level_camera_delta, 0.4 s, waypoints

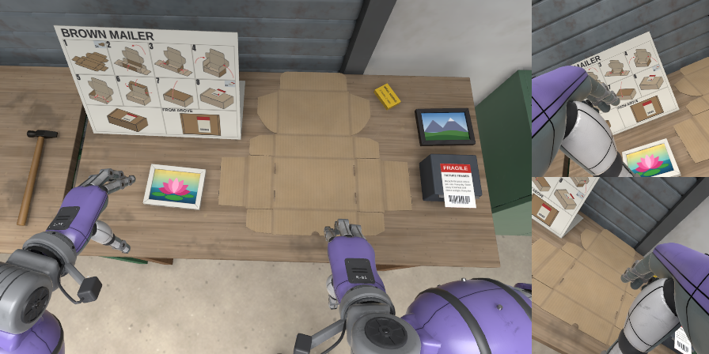R 110 602 34, 0 100 0, 3 0 100, 96, tips 15 -12 123, 21 106 124, 4 106 125, -13 107 122. L -240 598 122, 23 96 14, 3 14 -99, 96, tips 15 12 123, 21 -106 124, 4 -106 125, -13 -107 122. Base. Camera 1784, 0 95 30, 100 0 0

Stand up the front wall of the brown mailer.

R500500500500500500500 L546590627487498501500 B500500500
